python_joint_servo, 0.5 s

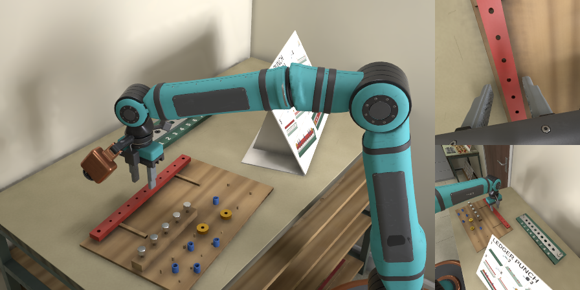R joints -26 9 95 0 76 -72, 676 299 65, 0 0 -100, -99 -13 0, 44. Base. Camera -144 1001 878, 53 -65 -55, -78 -63 0
arm.servo_j([-0.453, 0.157, 1.658, -0.004, 1.322, -1.248])
arm.gripper.move(0.044)
base.move(0.000, 0.000, 0.000)

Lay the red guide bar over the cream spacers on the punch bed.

arm.servo_j([-0.455, 0.158, 1.679, 0.002, 1.298, -1.248])
